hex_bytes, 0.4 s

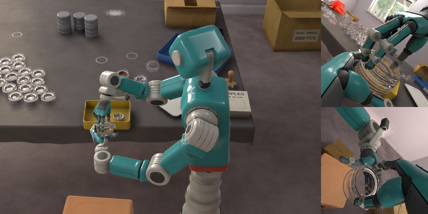R -157 1158 1329, 3 100 -4, -37 -2 -93, 51, tips 9 1 82, 16 62 83, 4 63 82, -6 28 37, -14 27 34. L -152 1181 1333, 49 0 87, 87 -3 -49, 63, tips 10 19 74, 14 -79 77, 3 -79 78, -8 -79 75, -19 -76 62. Camera 1311, 2 63 78, 100 -4 0

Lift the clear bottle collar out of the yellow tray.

8078018268008008006CB8008008008008008008008008008008008008008008008008008008008008000008007C68227FF82A81780081E809800800800800800800
